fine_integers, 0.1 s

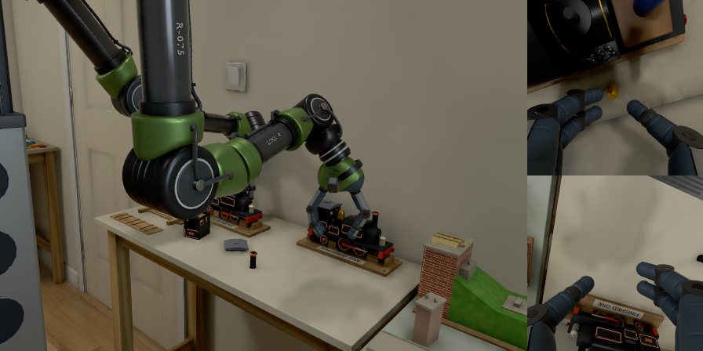R 454 -277 131, 0 0 -100, -42 91 0, 46, tips 0 -32 145, 12 31 147, -12 31 147. L 653 170 54, 0 0 -100, 41 91 0, 26, tips 0 22 145, 12 -21 147, -12 -21 147. Base. Camera -269 -682 452, 74 62 -25, 65 -76 4
45436,-27735,13108,-6773,30671,-29,4637,0,-3205,14546,1152,3147,14680,-1151,3136,14668,65266,17009,5436,-6501,-30720,-34,2569,0,2163,14524,1152,-2132,14652,-1152,-2099,14682,0,0,0

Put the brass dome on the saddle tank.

45453,-27757,13062,-6775,30679,-22,4613,0,-3144,14540,1152,3168,14672,-1151,3157,14661,65268,16972,4352,-6506,-30730,-43,2568,0,2152,14542,1152,-2059,14608,-1151,-2077,14653,6,13,1
